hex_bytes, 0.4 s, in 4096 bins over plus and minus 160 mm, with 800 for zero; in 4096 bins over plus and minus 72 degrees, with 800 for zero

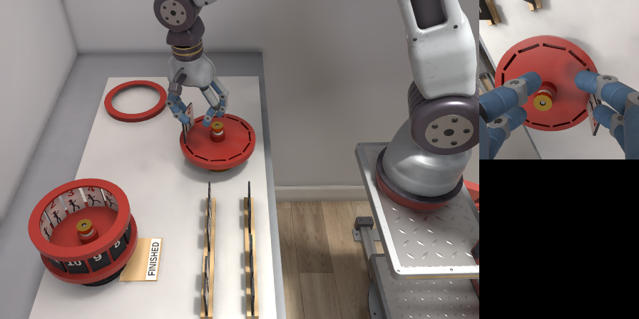R -89 609 729, 6 100 -1, -97 6 25, 29, tips 19 -23 146, 18 22 146, -18 41 147, -18 -41 146. Base. Camera 807, 0 72 70, 100 0 0

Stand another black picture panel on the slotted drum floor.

BEB5EB9177D27FF6F6C41800800800800800800800800800800800800800800800
